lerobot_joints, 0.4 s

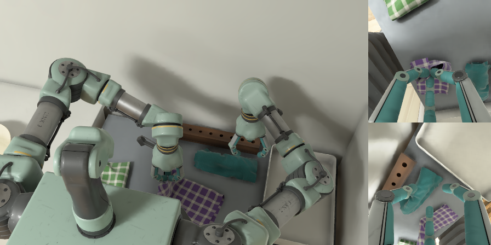R joints 64 34 -57 89 118 -140 -87, 547 -245 119, 0 -7 -100, -99 -10 1, 60, tips 0 -38 147, 33 19 147, -33 19 147. L joints 93 8 -110 107 -117 85 86, 401 -23 94, 0 2 -100, 98 21 0, 2, tips 0 10 143, 7 -5 143, -8 -4 143. Torso joints 390. Camera -302 -239 1205, 63 15 -76, 24 -97 0
{"right_j1.pos": 64.4, "right_j2.pos": 34.2, "right_j3.pos": -57.5, "right_j4.pos": 89.0, "right_j5.pos": 118.3, "right_j6.pos": -139.7, "right_j7.pos": -87.3, "right_grip.pos": 42, "right_thumb_x.pos": 0.0, "right_thumb_y.pos": -38.0, "right_thumb_z.pos": 146.9, "right_index_x.pos": 32.8, "right_index_y.pos": 18.9, "right_index_z.pos": 146.8, "right_middle_x.pos": -33.0, "right_middle_y.pos": 19.0, "right_middle_z.pos": 146.9, "left_j1.pos": 93.4, "left_j2.pos": 7.7, "left_j3.pos": -109.7, "left_j4.pos": 106.6, "left_j5.pos": -116.9, "left_j6.pos": 85.0, "left_j7.pos": 86.4, "left_grip.pos": 2, "left_thumb_x.pos": 0.0, "left_thumb_y.pos": 10.2, "left_thumb_z.pos": 143.1, "left_index_x.pos": 7.3, "left_index_y.pos": -4.6, "left_index_z.pos": 142.9, "left_middle_x.pos": -7.9, "left_middle_y.pos": -3.5, "left_middle_z.pos": 142.7, "t1.pos": 390.3}

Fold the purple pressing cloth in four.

{"right_j1.pos": 64.4, "right_j2.pos": 34.2, "right_j3.pos": -57.5, "right_j4.pos": 89.0, "right_j5.pos": 118.3, "right_j6.pos": -139.7, "right_j7.pos": -87.3, "right_grip.pos": 42, "right_thumb_x.pos": 0.0, "right_thumb_y.pos": -38.1, "right_thumb_z.pos": 146.9, "right_index_x.pos": 33.0, "right_index_y.pos": 18.9, "right_index_z.pos": 146.8, "right_middle_x.pos": -33.2, "right_middle_y.pos": 19.0, "right_middle_z.pos": 146.9, "left_j1.pos": 93.5, "left_j2.pos": -0.6, "left_j3.pos": -109.3, "left_j4.pos": 100.6, "left_j5.pos": -115.3, "left_j6.pos": 88.1, "left_j7.pos": 86.9, "left_grip.pos": 10, "left_thumb_x.pos": 0.0, "left_thumb_y.pos": -7.5, "left_thumb_z.pos": 132.0, "left_index_x.pos": -16.3, "left_index_y.pos": 9.1, "left_index_z.pos": 123.8, "left_middle_x.pos": 15.9, "left_middle_y.pos": 9.3, "left_middle_z.pos": 124.4, "t1.pos": 390.3}
